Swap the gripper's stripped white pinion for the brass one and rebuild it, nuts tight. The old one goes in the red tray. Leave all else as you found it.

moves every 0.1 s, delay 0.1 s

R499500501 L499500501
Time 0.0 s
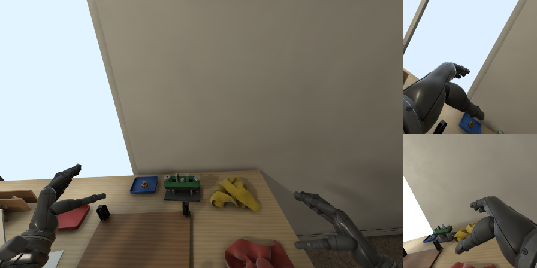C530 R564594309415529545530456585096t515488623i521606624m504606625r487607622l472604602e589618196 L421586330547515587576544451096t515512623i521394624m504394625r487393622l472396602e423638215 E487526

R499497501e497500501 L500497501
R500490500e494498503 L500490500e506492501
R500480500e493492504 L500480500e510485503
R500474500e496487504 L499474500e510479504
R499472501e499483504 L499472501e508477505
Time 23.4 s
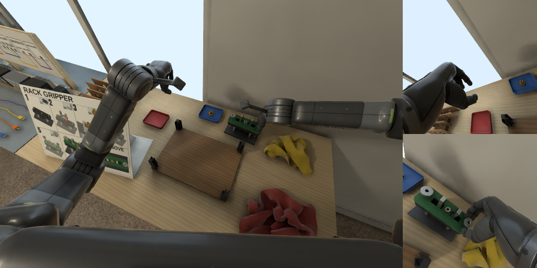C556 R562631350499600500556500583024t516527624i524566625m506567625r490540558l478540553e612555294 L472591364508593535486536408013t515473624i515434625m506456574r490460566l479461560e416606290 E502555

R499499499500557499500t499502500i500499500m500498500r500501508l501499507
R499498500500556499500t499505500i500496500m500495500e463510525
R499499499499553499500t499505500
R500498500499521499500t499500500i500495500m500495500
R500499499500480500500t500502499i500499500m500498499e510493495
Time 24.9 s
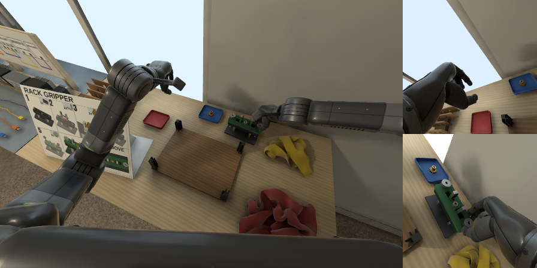C556 R562631350501600499479501598020t517529624i524564626m507564626r490540562l479539556e623549281 L472591364508593535485536408013t515473624i515434625m506456574r490460566l479461560e416606290 E502555

R499499500500545500500t500498500i500502499m500503500
R499498500501555500500t500497500i500502500e478515527
R499498500501557500500t500499500i500502500
R499498500501556499500e465511535
R499499500500557499500t499500500i500501500m500501500r500500501l500500501e463506534
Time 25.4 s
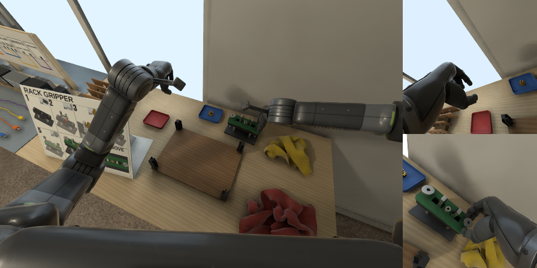C556 R562631350499600500553500585026t517527624i524567626m507567626r491541563l479539557e612556293 L472591364508593535486536408013t515473624i515434625m506456574r490460566l479461560e416606290 E502555

R499498500500557499500t498501500i500498500m500498500r499500503l500500503
R499498500500557500500t498505500i500493500m500494500e462512526
R499499499499557500500
R500499499499543499500t500502500i500493499m500494499
R500499498499522499500t501504499i499498499m499497498
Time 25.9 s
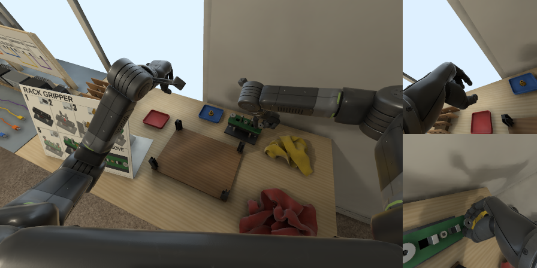C556 R562631350499600500600501504020t514529625i524562626m507564626r490541566l479539560e596562304 L472591364508593535486536408013t515473624i515434625m506456574r490460566l479461560e416606290 E502555

Rt502508497i499497498m499495497r500500498l500500498
Rt502512496i498496498m499494497r500500497l501500497
Ri499494498
R500498499500495500500t500511497r500500497l501501497
R500498499500476500500r500500497e512490495
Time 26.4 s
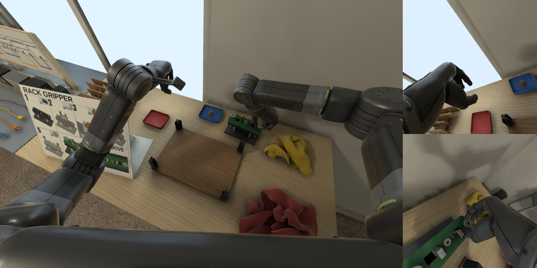C556 R562631350500600500600500494018t516530624i524562625m506563625r490540563l479539557e595562304 L472591364508593535485536408013t515473624i515434625m506456574r490460566l479461560e416606290 E502555

R501498499500456500500l500500498
R501498499500446500500t499507499i499496499m500496499r500500497l500500498
R501498499500445500500t499509498i499495499l500500498e534484477
R500498499500444500500t499510497m500495498r500501497l500501498
R500498499500444501500t499512497r500501497l500501498e537484468
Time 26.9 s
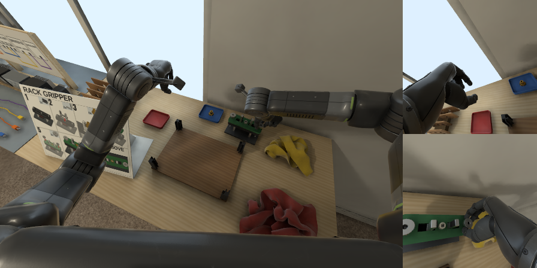C556 R562631350500600500575500566018t516529624i524562626m506563626r490540559l479540554e610555295 L472591364508593535485536408013t515473624i515434625m506456574r490460566l479461560e416606290 E502555

R501499499500444501500i499494498l500501498
R501498499501445501500t499508498i499496499m500496499
R501498499501447500500t500502500i500499500m500499500r500500501l500500501e524488471
R501499499501452500500t500499500i500501500m500501500
R500499499500483500500t500498500i500501500m500501500e507502490
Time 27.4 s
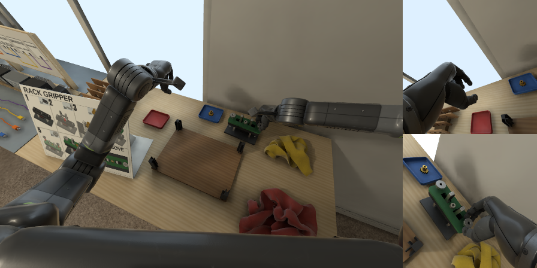C556 R562631350501600500489501599019t516529624i524563626m506564626r490541557l478541552e623549281 L472591364508593535485536408013t515473624i515434625m506456574r490460566l479461560e416606290 E502555

R500499500500523501500t499498500i500502500m500502500
R500499500500549501500t499498500i500502500m500503500
R499499500501556500500t500499500e477512529
R499498500501556499500i499501500
R499498500501556499500
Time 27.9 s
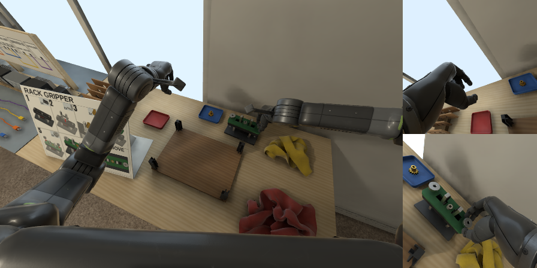C556 R562631350499600500539501592025t516527624i524566626m506567626r490541558l478541553e615556290 L472591364508593535485536408013t515473624i515434625m506456574r490460566l479461560e416606290 E502555

R499498500500556499500i500502500r500500502l501499502e461508534
R499499500500557499500t499502500i500496499m500497499r500499508l501498507
R499498500500557499500t499505500i500493499m500494499e462509526
R499499499499554500500t500501500m500494500
R500498499499521500500i500497500m500495500
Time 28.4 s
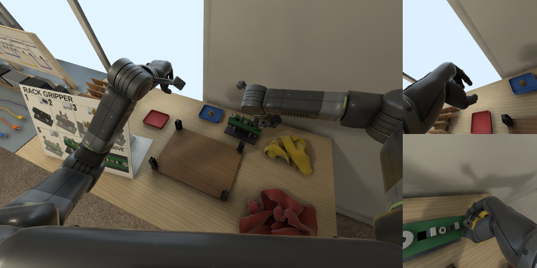C556 R563631350500600501598500519020t514528625i524563626m506564625r490540565l479539559e598562303 L472591364508593535486536408013t515473624i515434625m506456574r490460566l479461560e416606290 E502555

R500499499500480500500t501504499i499499499m500499499
R500499498500452500500t501508498i499497499m500497498r500500498l500500499e527485485
R500498498500445500500t500513497i499495498m500497498r500500497l501500497
R500498498500444500500m500495498e535484474
R501498499500444500500i499494498r500500497l501501497
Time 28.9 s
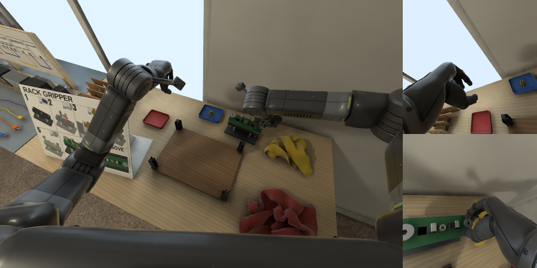C556 R562630350500600500578500562018t517530624i524562625m506563625r490540564l479539558e609557295 L472591364508593535485536408013t515473624i515434625m506456574r490460566l479461560e416606290 E502555

R501498499500444500500t498511497r500500497l501500497e534487467
R501499499501443500500t498509498l500500498
R501499499501444500500t499504499i500498499m500498499r500500501l500499500e526488469
R501499498500447500500t501500500i500501500m500501500l500500502e518483477
R501498499500471501500t501499500i500501500m500501500e507482491
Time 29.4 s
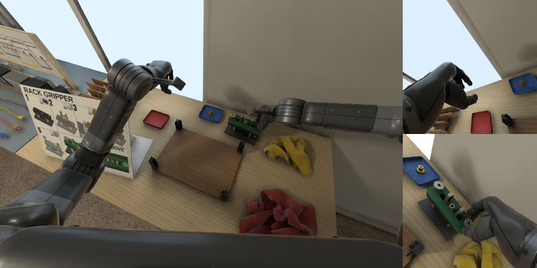C556 R562631350501600499493501600018t516530624i524563625m506564625r490540562l479539555e623550281 L472591364508593535485536408013t515473624i515434625m506456574r490460566l479461560e416606290 E502555

R501498500501506501500t500498500i500501500m500502500
R500499500501532500500t499497500i500502500m500502500e491506512
R499498500501546500500m500502500
R499498500500552500500e476508529
R499499499500556500500i500501500r500500501
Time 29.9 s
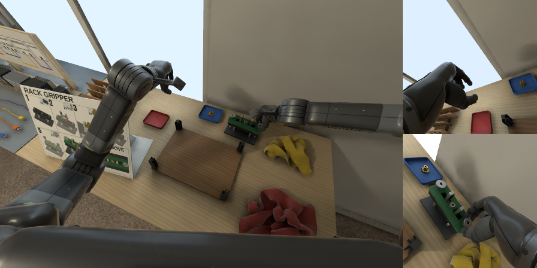C556 R563631350500600500523500597025t517527625i524566625m506567625r490540563l479539557e617552288 L472591364508593535485536408013t515473624i515434625m506456574r490460566l479461560e416606290 E502555

R499499500500556499500t499500500r500500502l500500502
R498499500500556499500e462512532
R499499499499556499500t498503500i500498500m500498500r500500502l500500502
R499498499499556500500t499506500i500495500m500495500
R499499499499554500500t499501500m500495500r500500501e467515519
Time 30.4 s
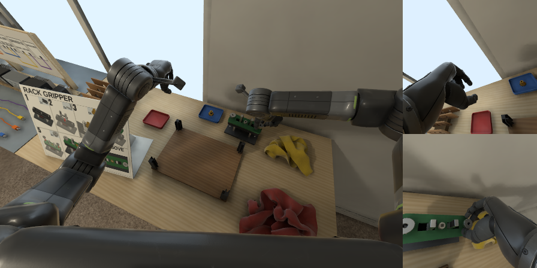C556 R563630350500600500593500536024t515527625i524566625m506566625r490540565l479539559e601559302 L472591364508593535486536408013t515473624i515434625m506456574r490460566l479461560e416606290 E502555

R499499499500537499500i499495500m500495500
R500499499500516499500t501503499i499499500m500499499
Rt501508498i499498499m500497498r500500499
Rt501512497i499496498m500495497r500500497l500500497
Rl501500497
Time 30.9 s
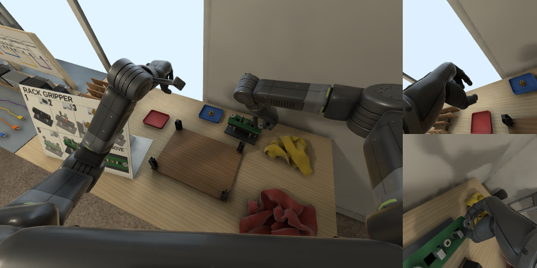C556 R562630350500600500600500494019t515529624i524562625m507564625r490540565l479539559e595561305 L472591364508593535485536408013t515473624i515434625m506456574r490460566l479461560e416606290 E502555

R500499499500490500500t501509498r500500497
R500499499500470500500t501510498r500500497l501501498
R500499499500453500500t500508498m499495499l500500498e526486486
R500499498500445500500m499496499r500500497l500500498
R501499498500445500500t499509498m500495499r500500497l500500498
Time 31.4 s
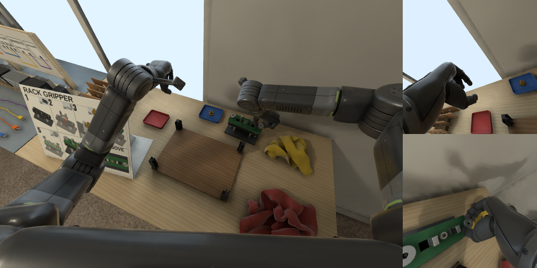C556 R563630350500600500592500539018t516530624i523562625m506563625r490540561l479540555e604556300 L472591364508593535485536408013t515473624i515434625m506456574r490460566l479461560e416606290 E502555

R501499499500445500500t499511497i500495499m500495498l500501498e536486471
R501499499500444500500t499512497r500501498l500501498
R501499499500444500500t498512497l500501498e532487467
R501499498500445501500t499507498i499497499m500497499l500500499
R501499499500446501500t500501500i499500500m500499500r500499501l500499501
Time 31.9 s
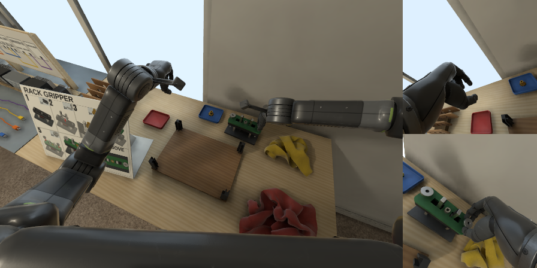C556 R562631350501600500520500598018t516530624i524562625m506563625r491541558l479541552e620550285 L472591364508593535485536408013t515473624i515434625m506456574r490460566l479461560e416606290 E502555

R501499499500460501500t500498500i499501500m500501500
R501499499501499500500t500497500i500501500
R500500499500535500500t499497500i500502500m500502500
R499499500500554500500m500502500
R499498500501557500500i500501499
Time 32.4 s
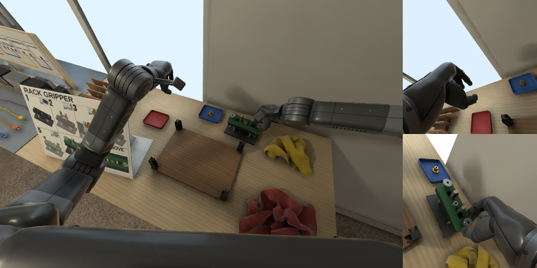C556 R562631350500600499508501600024t516527624i524566626m506566626r491540559l478540553e620553285 L472591364508593535485536408013t515473624i515434625m506456574r490460566l479461560e416606290 E502555

R499498500501557500500e467514534
R499499500500556500500m500501500r500500502l500500502e464510534
R499499500500556499500r500500503l500500503e461507533
R499498500500556499500t499505500i500498501m500495500r499500507l501499506
R499498499499557499500t499506500i500497501e464513523
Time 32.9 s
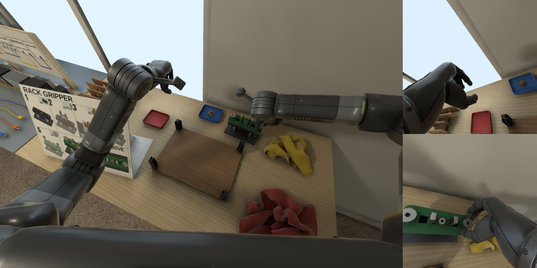C556 R563631350500600501587500549026t516526625i524566625m506567626r491540561l478539555e603558300 L472591364508593535485536408013t515473624i515434625m506456574r490460566l479461560e416606290 E502555

R499499499499544500500t500501500i500496501m500494500
R499499500500505500500i500494500m500494500
R500499500500467500500i500493499m500498499
R500499498500447500500t500503499i499497499m500497498e530483482
R500499498500444500500t500508498i499497499m500497498r500501499
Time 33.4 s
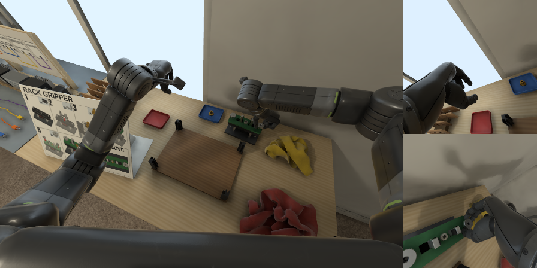C556 R563630350500600500594500535020t516527625i525561626m506562626r490540566l479539559e604558300 L472591364508593535485536408013t515473624i515434625m506456574r490460566l479461560e416606290 E502555

R499499498500444500500t499513497i499496498m500495498r500500497l500501498
R500499499500444500500t499514497i499493498m500494498l501500497e536487468
R500498499500444500500r500500497l501500497
R500498499500444500500t500508498i499495499m500496499r500500499l501500499
R500499498500447500500t500502500i500499500m500499500r500500501l500500501e523488472
